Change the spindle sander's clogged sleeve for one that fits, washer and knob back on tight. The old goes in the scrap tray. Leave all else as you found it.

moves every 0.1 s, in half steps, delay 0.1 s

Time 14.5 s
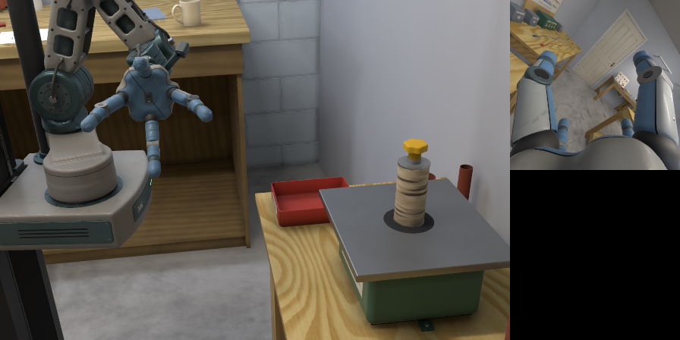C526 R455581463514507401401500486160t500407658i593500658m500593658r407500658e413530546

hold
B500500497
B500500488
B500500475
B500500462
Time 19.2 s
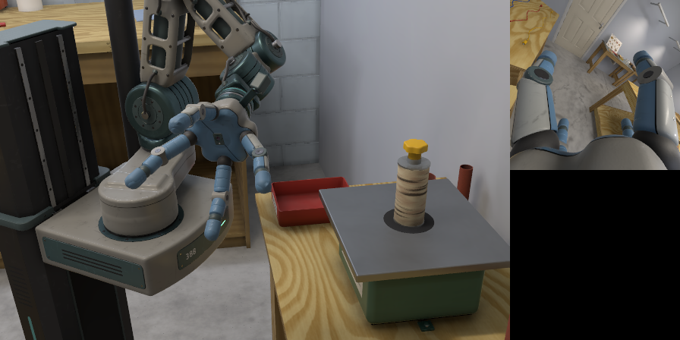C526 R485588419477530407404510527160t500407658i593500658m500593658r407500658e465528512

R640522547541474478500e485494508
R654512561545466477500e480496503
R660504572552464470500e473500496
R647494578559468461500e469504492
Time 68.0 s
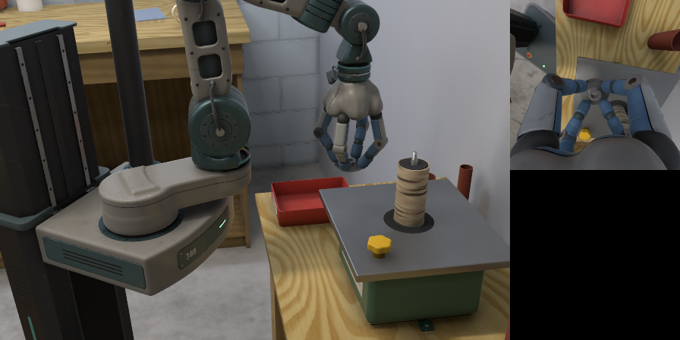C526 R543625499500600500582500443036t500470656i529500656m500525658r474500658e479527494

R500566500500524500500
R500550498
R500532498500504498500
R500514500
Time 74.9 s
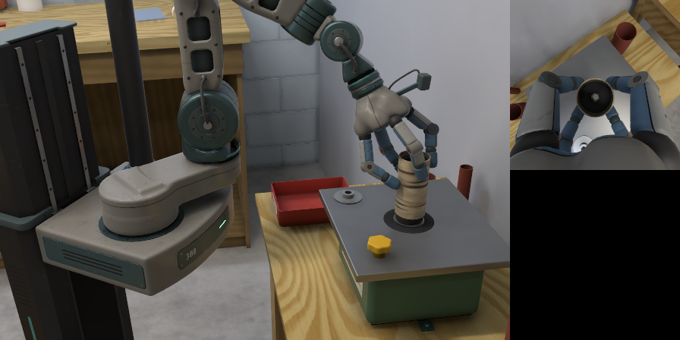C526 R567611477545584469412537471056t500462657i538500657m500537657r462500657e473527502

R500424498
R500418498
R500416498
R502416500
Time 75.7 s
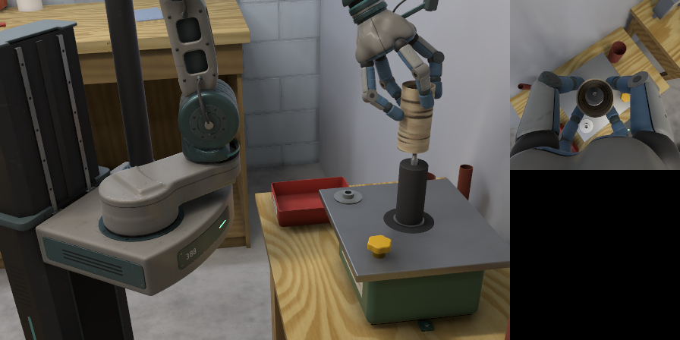C526 R565580481544586474413533463056t500462657i538500657m500537657r462500657e467528501

R469488567501468518500
R464498576500466516500
R464500576500464516500
R464500576500464516500
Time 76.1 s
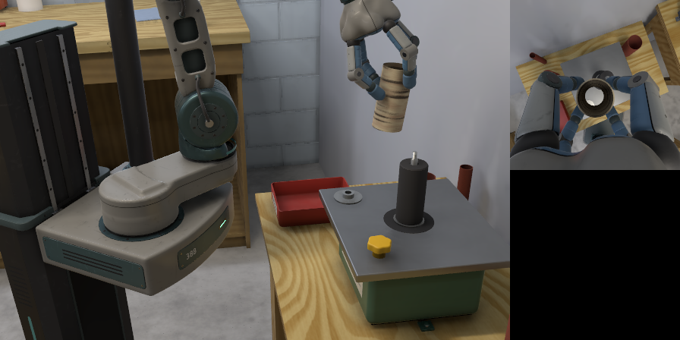C526 R558578496538591484422523442056t500462657i538500657m500537657r462500657e464528502

R464500576502464514500
R462500576502462514500
R462500574504462512500e486502504
R464500574504464512500e486502500
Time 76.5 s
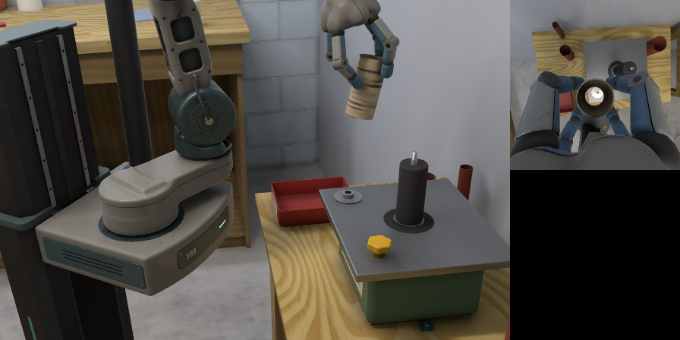C526 R550579513532594495439517423056t500462657i538500657m500537657r462500657e461528503

R464498574503464510500
R466498576505462509500
R466500576507462509500
R468504569507462507500
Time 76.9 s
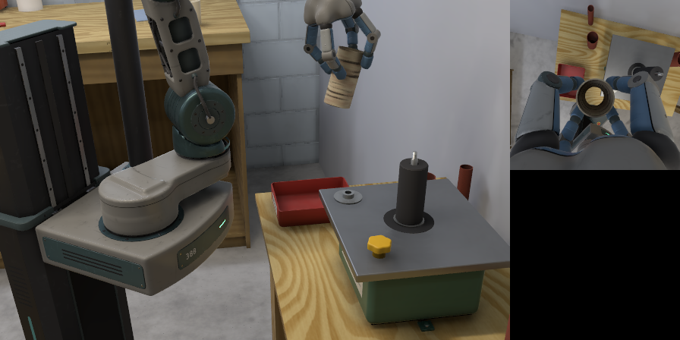C526 R542579529526596505461515409056t500462657i538500657m500537657r462500657e460529500

R467508565507462505500
R470512561509462505500
R473520554509462505500
R478530546510462503500
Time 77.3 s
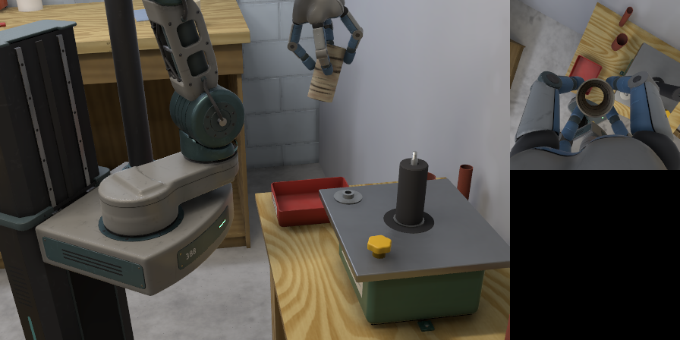C526 R536581542520597515487518402056t500462657i538500657m500537657r462500657e463529493

R478538544510462503500
R481544537512464502500
R486552530512464500500
R491558522512462498500
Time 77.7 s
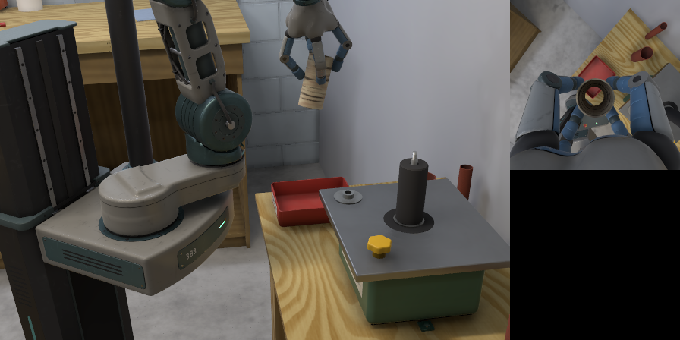C526 R531592552513595527518525405056t500462657i538500657m500537657r462500657e466529490

R494564517514462498500
R495572511514464498500
R499578504514464496500
R500582500513464494500
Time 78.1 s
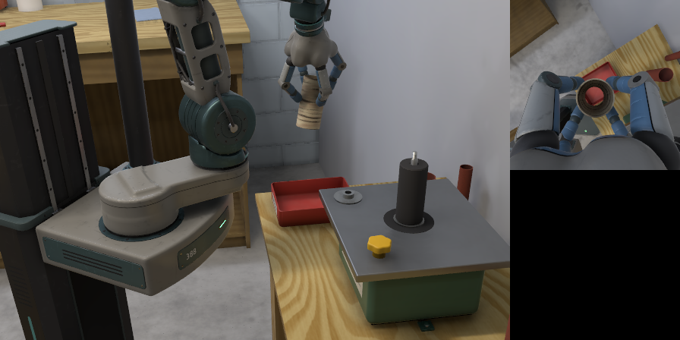C526 R530608554506592538544532416055t500462657i538500657m500537657r462500657e471528489

R501584496515466494500
R501586496515466492500
R503586495515466490500
R503588495515466490500m499493498
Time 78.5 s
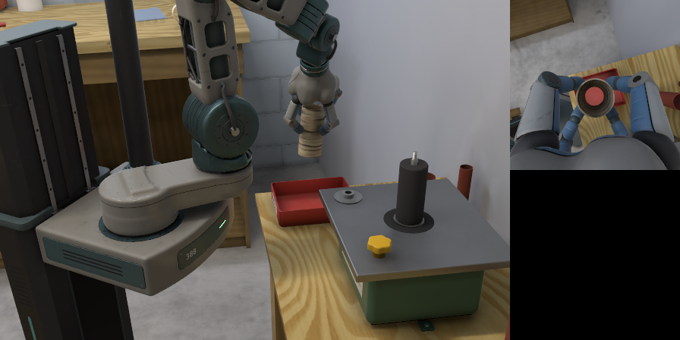C526 R530624554501588547563536431055t500462657i538500657m500537657r462500657e481527490

R501584496515470490500m499493498
R502570498511482494500m499493498
R500550498m499493498
R500528498m499493498
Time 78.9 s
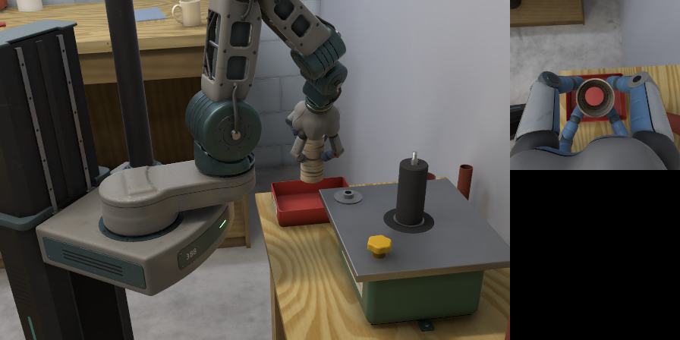C526 R530638554497585553574538444055t500462657i538500657m500537657r462500657e497529493

Rm499493498
Rm499493498
Rm499493498
R500502500m499493498
R498514500500500498500m499493498
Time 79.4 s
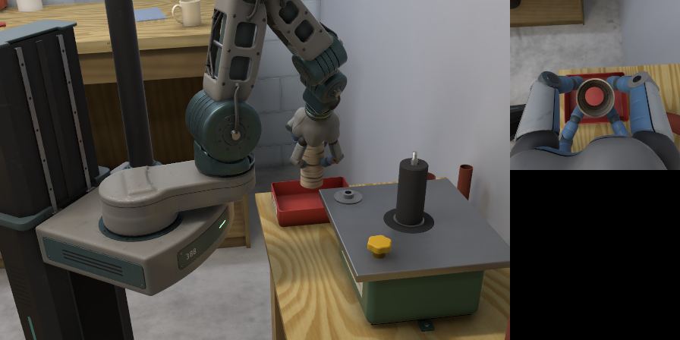C526 R530640554497584553574538444055t500462657i538500657m500537657r462500657e498529494

R498530500499500496500m499494498
R498548500m499494499
R498556498m499493499
R500550498m499493498
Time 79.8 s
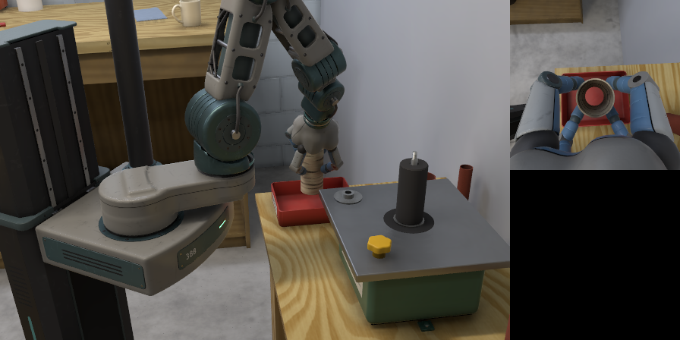C526 R530648554498585553574537444056t500463657i538500657m500537657r462500657e505532498

R500538500m499493498
R500526500m499493498
R500518500m499494498
R500510498m499494498
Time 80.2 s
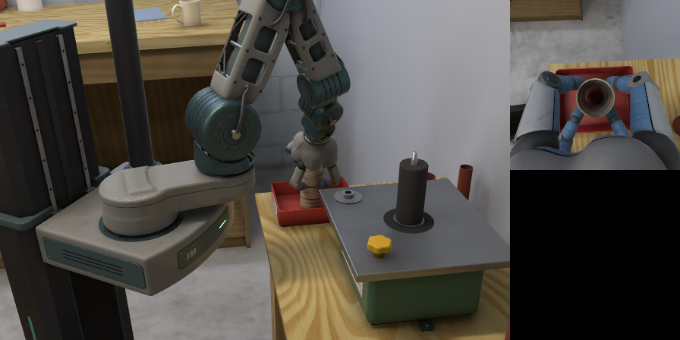C526 R530655554498585553574537444055t500463657i538500657m500537658r462500657e512535501

Rm499494498
Rm499493498
Rm499493498
Ri495500499m499495499r506500499
Rt500501500i498500500m500498500r502500500
R500500500500502502500t500499500i501500500m500501500r499500500
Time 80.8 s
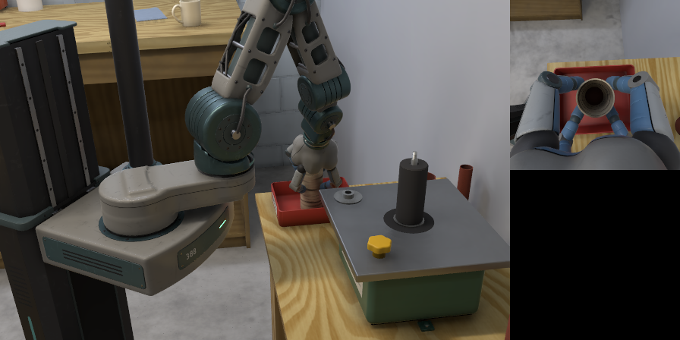C526 R530656554499585553574537444056t500462657i538500657m500537658r462500658e512535501

R500500500500504502500t500497500i503500500m500503500r497500500
R500500500500504502500t500495500i505500500m500505500r495500500
Rt500483500i516500500m500519500r483500500
R500496500500502502500t500482501i517500500m500519500r482500500
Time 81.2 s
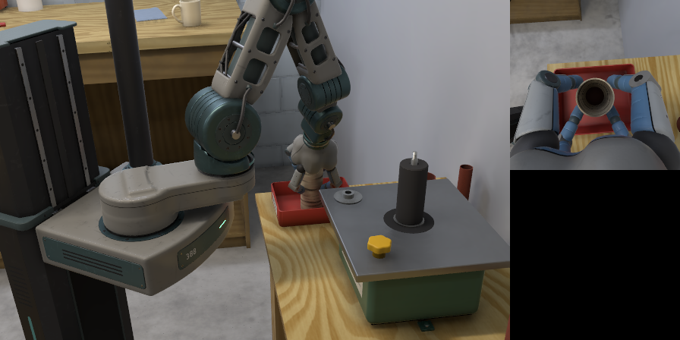C526 R530656554499585553572538442071t500454657i545500658m500544658r455500658e512535501

R500478500
R500456500500502500500t500495500i507500500
R500436500498504500500
R502426500496510501500e420470463
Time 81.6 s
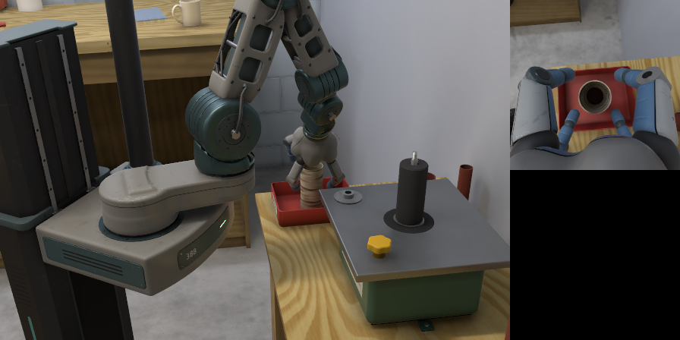C526 R530648554499585553571538441098t500442658i558500658m500558658r442500658e503531497

R510434499494520501500
R521448493492530501500
R531462493490534501500
R539472492490536501500
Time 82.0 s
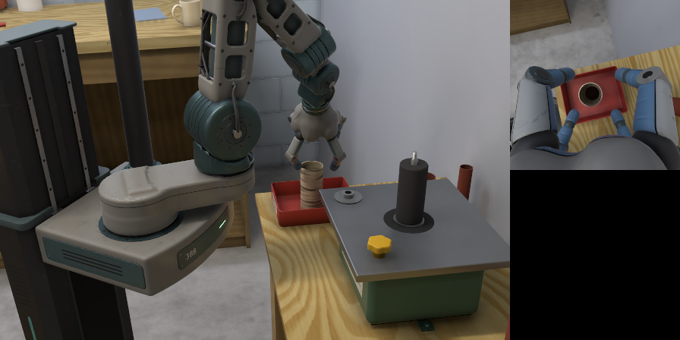C526 R534636553509588547557535426098t500442658i558500658m500559658r442500658e489527493

R543480490490536501500
R547486487492536501500
R553490486494536499500
R554492484496536499500
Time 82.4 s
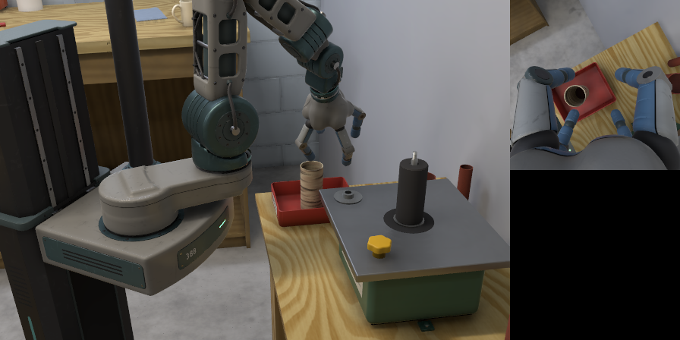C526 R544633550519590538535530411098t500442658i558500658m500559658r442500658e486527495

R557496486497538496500
R559498486497538496500
R561498485497536496500
R560500483499536494500
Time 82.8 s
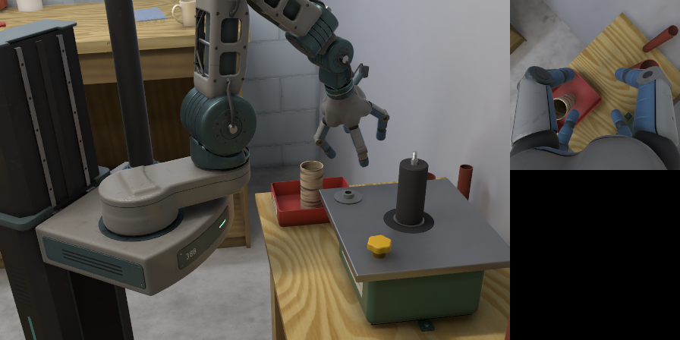C526 R557632547530591530509528405098t500442658i558500658m500559658r442500658e489528499

R560500483501538494500
R561498485501538492500
R560500483503536492500
R558502484505536491500
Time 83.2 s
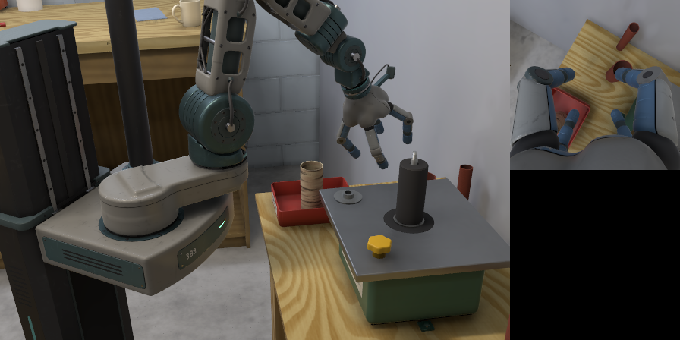C526 R572632542543588520481531407098t500442658i558500658m500559658r442500658e494529503

R558502484505536491500
R557502486505536489500
R555504488506534489500
R553506486508534487500
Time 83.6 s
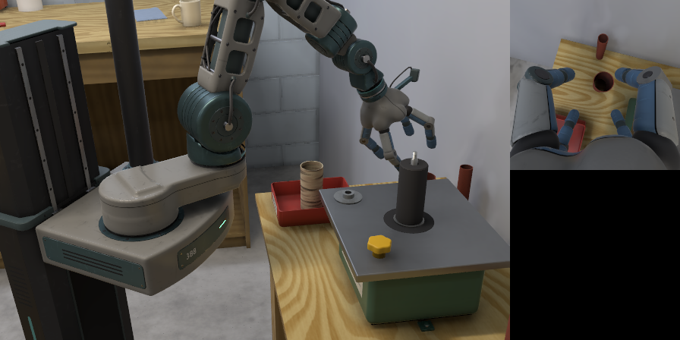C526 R583633539552585512462536415098t500442658i558500658m500559658r442500658e499531508

R543514488506530489500
R529518494505522491500
R514514496503512493500
hold
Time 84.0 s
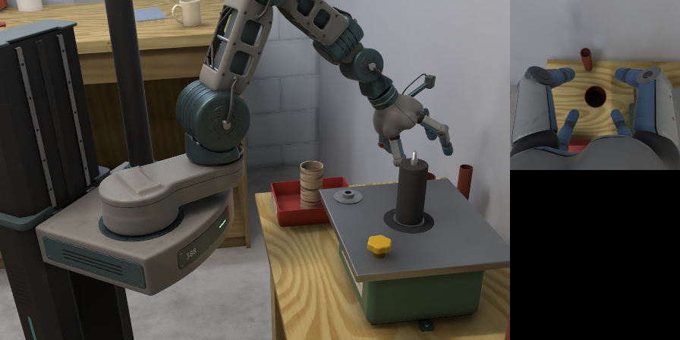C526 R591636537558581506451542424098t500442658i558500658m500559658r442500658e504534513

R500500500
R500500500500500500500
hold
hold
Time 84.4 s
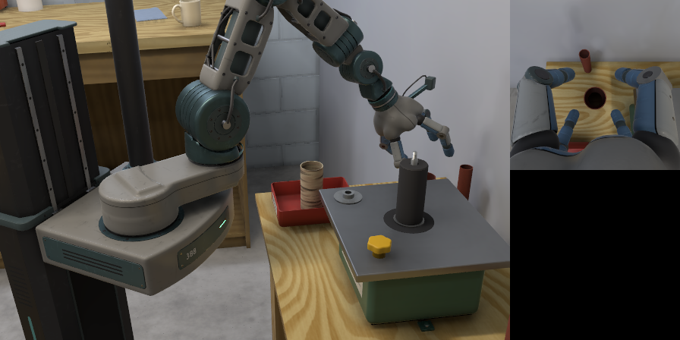C526 R591636537559581506451542424098t500442658i558500658m500559658r442500658e504534513

hold
R500520502t500505500i495500500m500495500r505500500
R502540502
R502550502t500505500i495500500r505500500
R500552500t500505500i495500500m500495500r505500500
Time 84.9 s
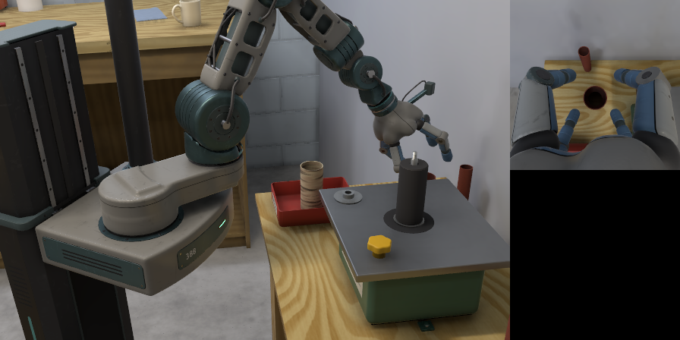C526 R591641538559581506451542424090t500446658i554500658m500555658r445500658e508537515

R500554498t500505500i495500500m500495500r505500500
R500554500t500505500i495500500m500495500r505500500
R500550500t500505500i495500500m500494500r505500500
R500540500t500505500i494500500m500494500r506500500
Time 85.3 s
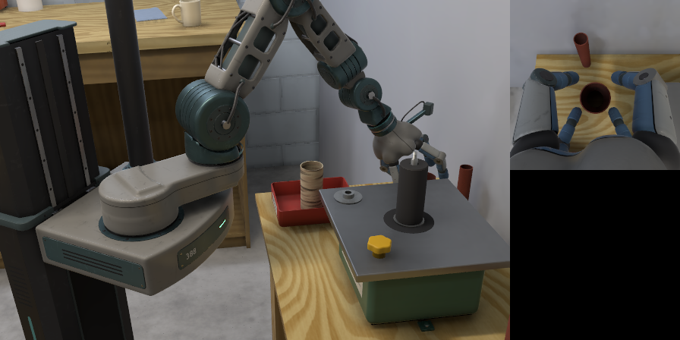C526 R591654538559581506451542424077t500453658i549500658m500549658r451500658e515542519

R500522498t500505500i494500500m500494500r506500500
R500508498t500505500i494500500m500494500r506500500
Rt500505500i494500500m500494500r506500500
Rt500505500i494500500m500494500r506500500
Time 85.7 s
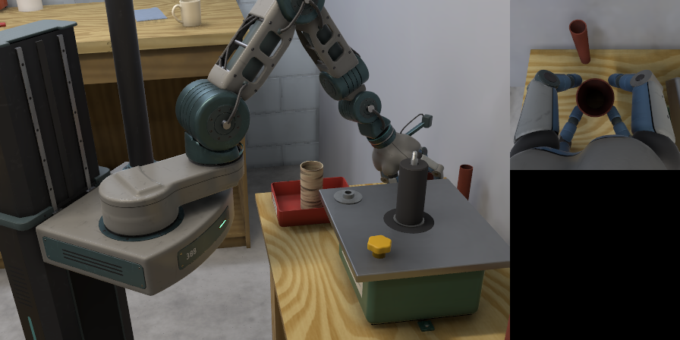C526 R591657537559581506451542424066t500458658i542500658m500543658r458500658e517544519

Rt500505500i494500500m500494500r506500500
Rt500505500i494500500m500497500r501500500
Rt500502500i497500499m500496499r504500499
Rt500504498i492500497m500491497r509500497
Rt500506497i490500496m500488496r512500496
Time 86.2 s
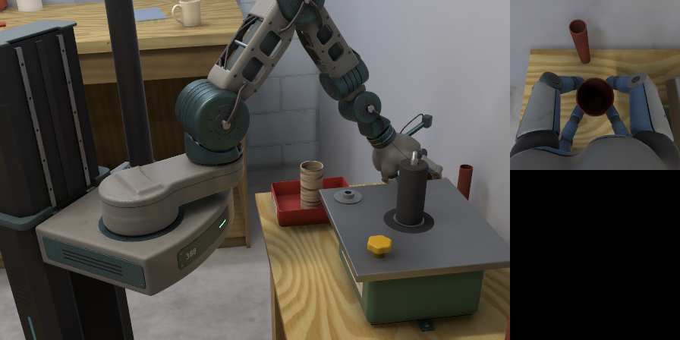C526 R591657537559581506451542424058t500462658i538500658m500539658r461500658e517544519

Rt500506498
hold
hold
R500476500
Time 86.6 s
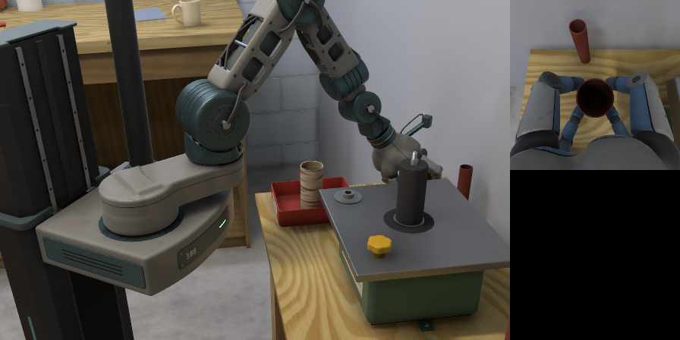C526 R591657537559581506451542424055t500464657i537500657m500538658r462500657e517544519

R500450500
R498422500
R500404500
R500392500500504502500
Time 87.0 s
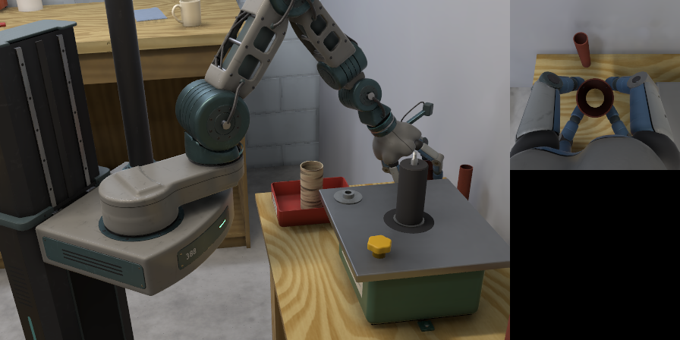C526 R591642538559581507451542424055t500464657i537500657m500538658r462500657e508536515

R499388496500510502500
R493390483498514502500
R487396466499518504500
R480408446501520504500
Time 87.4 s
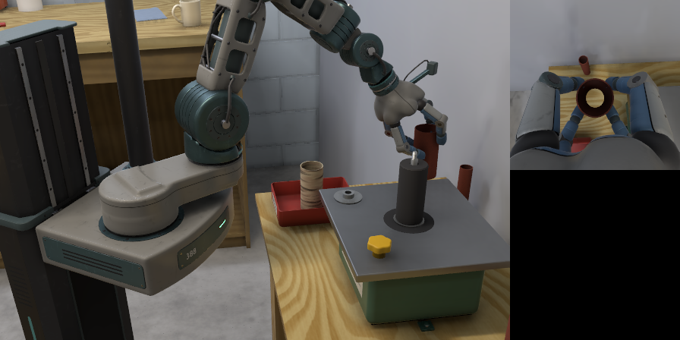C526 R590622535558581502445541428055t500464657i537500657m500538658r462500657e494530509

R474418431501520504500
R470424421500520502500
R470428419498520502500
R470430417498520502500
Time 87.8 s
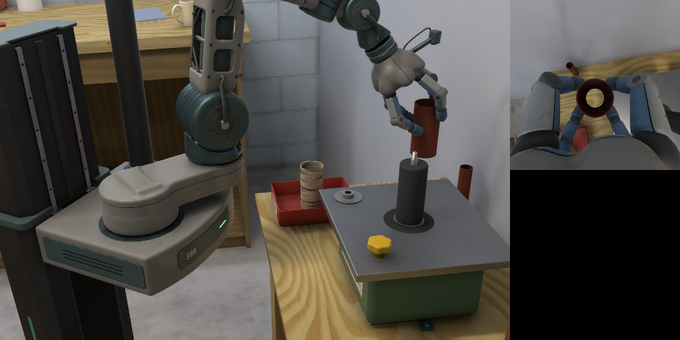C526 R584604520557582495434541437055t500464657i537500657m500538658r462500657e482527501

R470430417500520502500
R468428418500518502500
R468428416498520502500
R467436414498520500500
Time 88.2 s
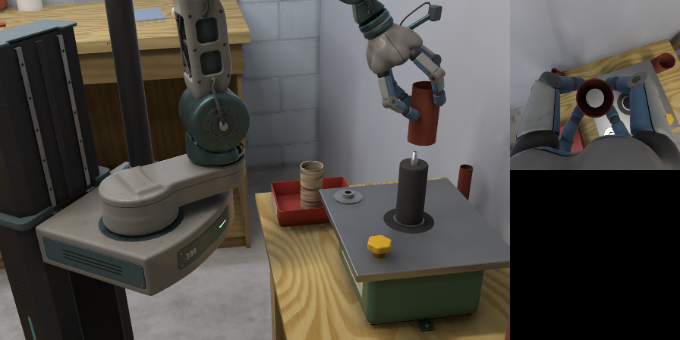C526 R577589503555583487426540446055t500464657i537500657m500538658r462500657e472527496

R467446412498520500500
R464464404498520500500
R465484408498520500500
R474510433498516500500
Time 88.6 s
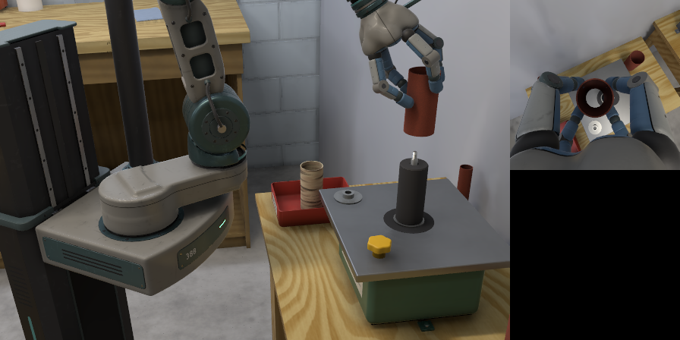C526 R570579484553582479420540457055t500464657i537500657m500538658r462500657e464529492

R487530466500510500500
R496526488500506500500
hold
hold
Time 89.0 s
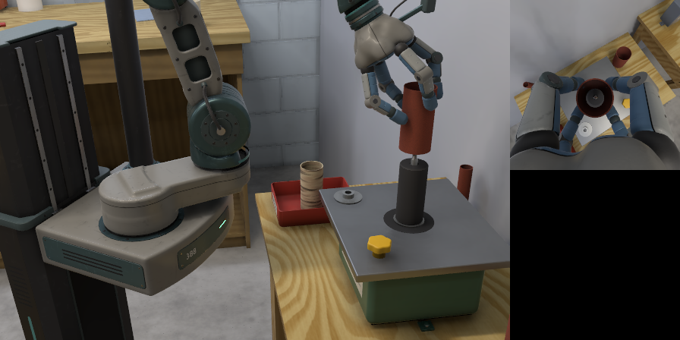C526 R567584477551582476417540462055t500464657i537500657m500538658r462500657e463530492

R500500500
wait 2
Ri492501498m499489497r510501497
Ri492501498m499489497r510501497
R500502498i492501498m499489497r510501497
R500512498i492501498m499489497r510501497
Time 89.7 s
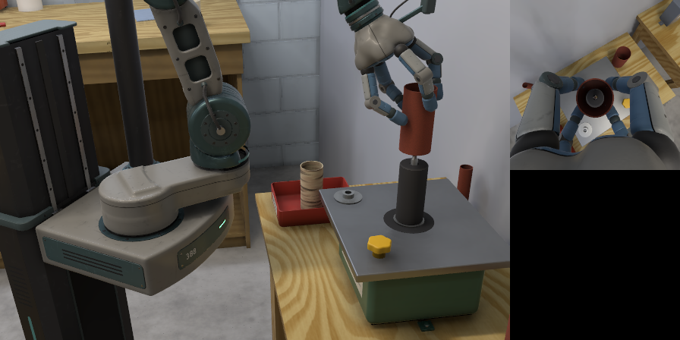C526 R567584477551582475417540462055t500464657i537500657m500538658r462500657e463529492

R500524500i492501498m499489497r510501497
R500528500i492501498m499489497r510501497
R500524500i492501498m499489497r510501497
R500520500i492501498m499489497r510501497
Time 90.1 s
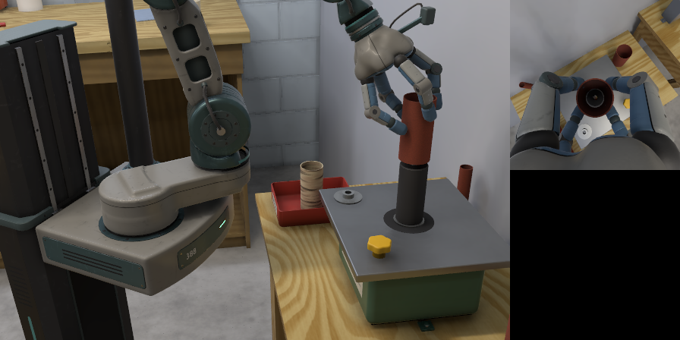C526 R567590477551582475417540462055t500464657i537500657m500538658r462500657e463529492

R500518500i492501498m499489497r511501497
R500520500i492501498m499489497r511501497
R500524500i492501498m499490497r510501497
R500536500t500504499i492501498m499489497r510501497
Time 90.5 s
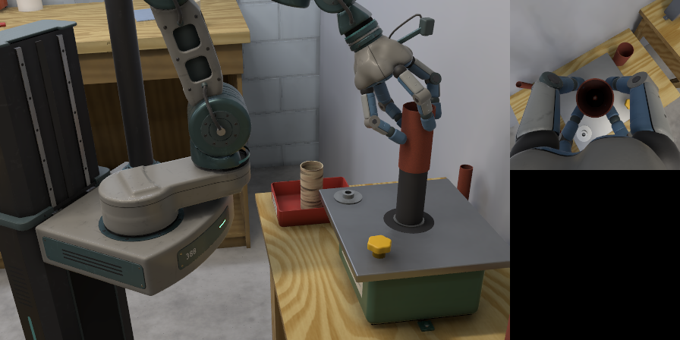C526 R567594477551582475417540462055t500464657i537500657m500538658r462500657e464529491

R500550500i492501498m499489497r510501497
R500560500i492501498m499489497r510501497
R500562500i492501498m499489497r510501497
R500560500i492501498m499489497r510501497
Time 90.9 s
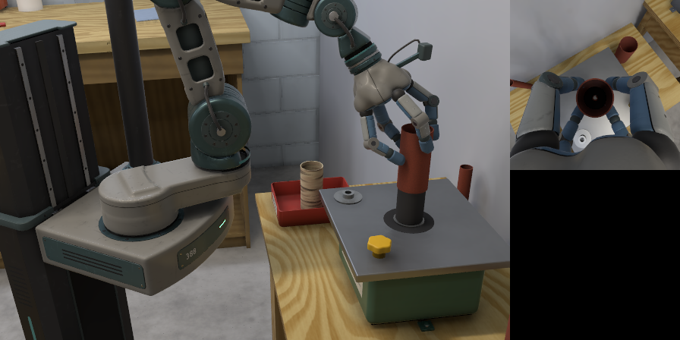C526 R567607477551582475417540462055t500464657i537500657m500538658r462500657e467529491

R498560500i492501498m499490497r510501497
R500552500i492501498m499489497r510501497e522496511
R500540500i492501498m499489497r510501497e519496518
R498528500i492501498m499489497r510501497e514496516
